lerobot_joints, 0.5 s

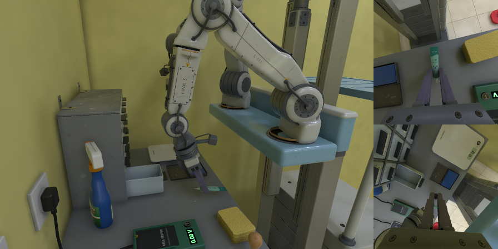R joints -28 7 126 0 47 -85, 556 -41 238, 0 0 -100, -92 -38 0, 8. L joints -11 42 128 13 33 -8, 507 110 50, -40 -4 -92, 11 99 -10, 17. Torso joints 731. Camera 719 700 461, -24 -92 -31, -97 25 1
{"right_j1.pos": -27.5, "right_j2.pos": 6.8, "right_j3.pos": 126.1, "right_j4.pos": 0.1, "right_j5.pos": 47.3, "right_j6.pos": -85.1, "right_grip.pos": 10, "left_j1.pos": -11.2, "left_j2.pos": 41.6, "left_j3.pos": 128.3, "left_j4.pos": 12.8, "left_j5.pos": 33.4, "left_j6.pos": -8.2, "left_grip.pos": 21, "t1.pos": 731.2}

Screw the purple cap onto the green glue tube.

{"right_j1.pos": -27.7, "right_j2.pos": 6.7, "right_j3.pos": 126.2, "right_j4.pos": -0.2, "right_j5.pos": 47.1, "right_j6.pos": -103.3, "right_grip.pos": 0, "left_j1.pos": -5.6, "left_j2.pos": 37.0, "left_j3.pos": 124.5, "left_j4.pos": 17.6, "left_j5.pos": 46.3, "left_j6.pos": -38.9, "left_grip.pos": 20, "t1.pos": 731.3}
